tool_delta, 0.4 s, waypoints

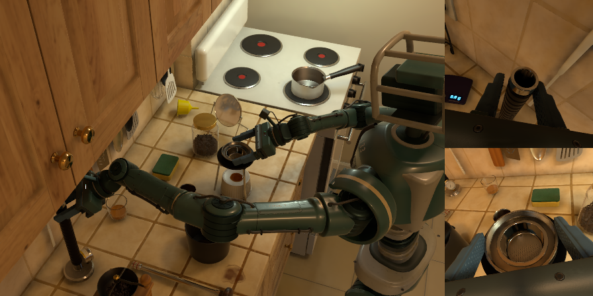R 45 1146 1252, -89 46 2, 2 -1 100, 92. L -418 1063 931, -84 53 -14, -17 -1 99, 40. Base. Camera 1329, 0 67 74, 100 0 0

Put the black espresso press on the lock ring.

R500500500500500500487 L500500500500500500472
